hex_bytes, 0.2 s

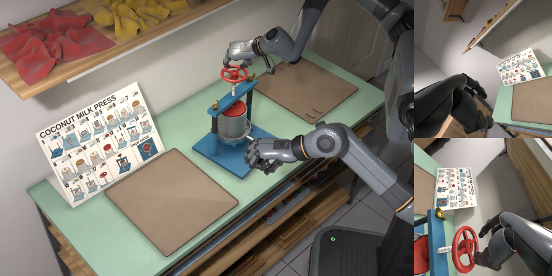R 97 1066 1442, -10 86 50, -98 -16 8, 18, tips 17 22 123, 26 71 125, 6 44 75, -13 40 67. L 133 1004 909, -33 94 7, 92 34 -20, 24, tips 17 -18 124, 26 -74 125, 6 -44 75, -13 -40 66. Base. Camera 2236, 0 70 71, 100 0 0

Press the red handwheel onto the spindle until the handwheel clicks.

800800800800800800CE0800800800800800800800800800800800800800800800800800800BEC800800800800800800800800800800800800800800800
